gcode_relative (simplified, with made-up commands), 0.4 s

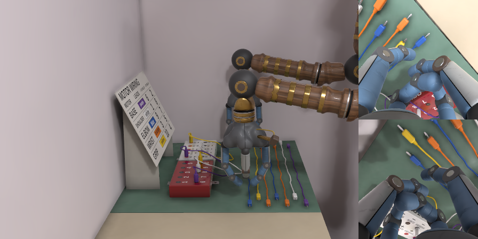R 524 -323 71, 0 1 -100, 0 100 1, 0, tips 0 11 159, 20 0 179, 0 -25 113, -20 -1 179. L 522 166 71, 0 -1 -100, 0 100 -1, 0, tips 0 -11 159, 20 1 179, 0 25 113, -19 0 178. Base. Camera 522 1474 600, 14 -96 -25, -99 -12 -6

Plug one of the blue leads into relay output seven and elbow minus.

T1 G91 G1 X-6.4 Y-8.0 Z-8.2 A0.1 B0.2 C0.7 S0.0
T1 M100 (thumb) 0.0 0.1 1.2
T2 G91 G1 X-7.7 Y8.6 Z-8.2 A-0.1 B0.2 C-0.3 S0.5
T2 M100 (thumb) 0.0 0.3 1.0
